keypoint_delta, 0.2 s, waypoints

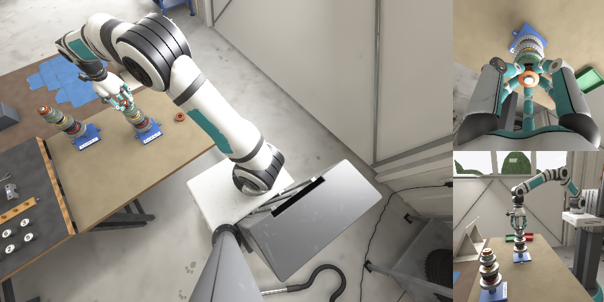R -456 594 478, 0 100 0, 93 0 37, 33, tips 0 -24 145, 24 -8 146, 15 20 146, -15 20 146, -23 -8 145. Base. Camera 1644, 0 92 38, 100 0 0

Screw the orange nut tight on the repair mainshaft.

R499497500512501523490500478t500515492i477505487m485483488r515482487l520507488 B500500500
